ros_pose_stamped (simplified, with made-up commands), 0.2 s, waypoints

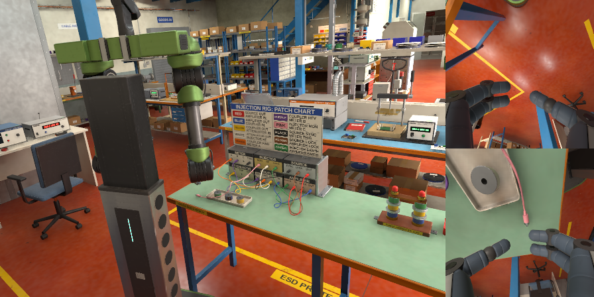R 366 -81 93, 11 25 -96, -90 43 0, 27, tips 0 -22 130, 12 21 131, -12 22 131. L 372 319 135, 25 11 -96, -42 91 0, 27, tips 0 23 129, 12 -21 131, -12 -21 131. Base. Camera -1069 -805 838, 88 35 -33, 34 -94 -9
right_pose: {position: {x: 0.3657, y: -0.0808, z: 0.0932}, orientation: {x: -0.530, y: 0.837, z: 0.075, w: 0.115}}
right_gripper: {position: 0.0266}
right_thumb: {thumb_x: 0.0000, thumb_y: -0.0222, thumb_z: 0.1296}
right_index: {index_x: 0.0115, index_y: 0.0212, index_z: 0.1308}
right_middle: {middle_x: -0.0115, middle_y: 0.0218, middle_z: 0.1307}
left_pose: {position: {x: 0.3715, y: 0.3189, z: 0.1354}, orientation: {x: -0.214, y: 0.967, z: 0.029, w: 0.136}}
left_gripper: {position: 0.0270}
left_thumb: {thumb_x: 0.0000, thumb_y: 0.0227, thumb_z: 0.1295}
left_index: {index_x: 0.0115, index_y: -0.0213, index_z: 0.1309}
left_middle: {middle_x: -0.0115, middle_y: -0.0214, middle_z: 0.1309}
base: {forward: 0.0000, left: 0.0000, turn_left: 0.000}

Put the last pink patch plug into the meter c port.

right_pose: {position: {x: 0.3559, y: -0.0636, z: 0.0493}, orientation: {x: -0.565, y: 0.813, z: 0.082, w: 0.117}}
right_gripper: {position: 0.0265}
right_thumb: {thumb_x: 0.0000, thumb_y: -0.0220, thumb_z: 0.1295}
right_index: {index_x: 0.0115, index_y: 0.0210, index_z: 0.1308}
right_middle: {middle_x: -0.0115, middle_y: 0.0218, middle_z: 0.1301}
left_pose: {position: {x: 0.3717, y: 0.3190, z: 0.1352}, orientation: {x: -0.214, y: 0.967, z: 0.029, w: 0.136}}
left_gripper: {position: 0.0268}
left_index: {index_x: 0.0115, index_y: -0.0212, index_z: 0.1310}
left_middle: {middle_x: -0.0115, middle_y: -0.0213, middle_z: 0.1309}
base: {forward: 0.0001, left: 0.0000, turn_left: 0.000}
